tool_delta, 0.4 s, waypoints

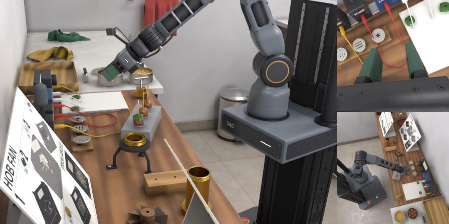R -185 406 1303, -75 66 1, 3 1 100, 41. Base. Camera 576, 1 38 92, 100 -3 0

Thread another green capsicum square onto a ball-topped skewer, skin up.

R553603592516485493500
